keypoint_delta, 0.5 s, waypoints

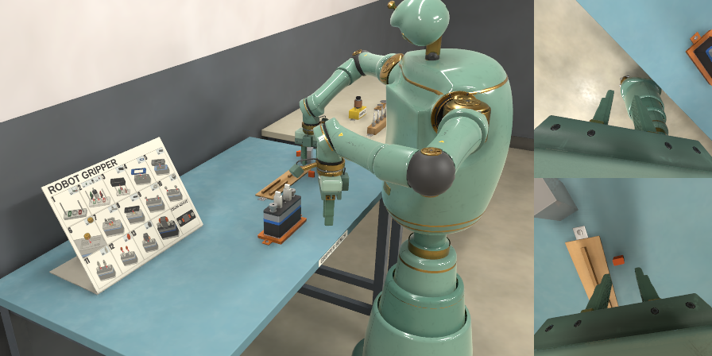R 146 783 1867, 1 100 1, 88 0 -47, 42. L 139 661 1228, -1 100 0, 1 0 100, 32. Base. Camera 845, -1 41 91, 100 2 0

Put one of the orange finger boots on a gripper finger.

R504511512499499500499499500 L500500500 B500500500
